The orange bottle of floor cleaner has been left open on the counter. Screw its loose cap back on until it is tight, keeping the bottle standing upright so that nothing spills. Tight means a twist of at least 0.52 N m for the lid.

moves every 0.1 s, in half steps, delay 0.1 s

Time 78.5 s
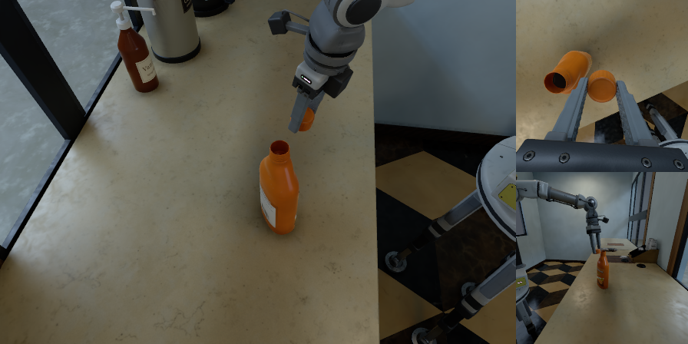C556 R514617355484598513561500579038e608547366

R486492445504452511500
R489502456503462509500
R493506468501474506500
R497506481499484504500
R498504489500492502500
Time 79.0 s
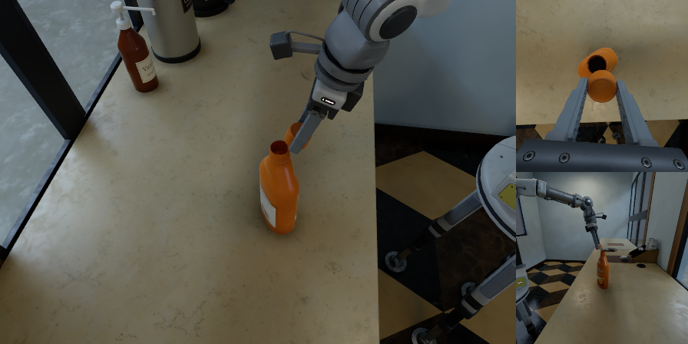C556 R511615342471595508526500597038e610545365

hold
hold
hold
R500500502
R496502501
R491504503500502500500
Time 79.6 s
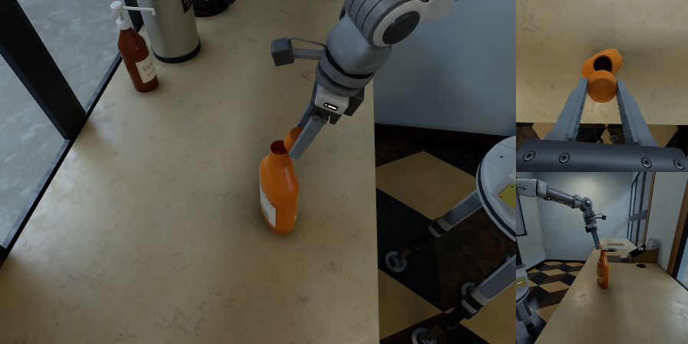C556 R511615341470595507522500598038e610545365

R489506502
R489506502502502502500
R491506503502502502500
R491506503500502500500
R489506502
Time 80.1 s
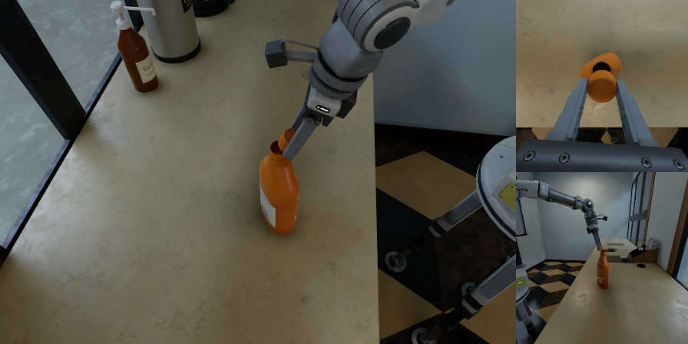C556 R509617342470595508524500597038e608546364

R489506502
R489506502
R489506502
R489504502
R491504503498500498500
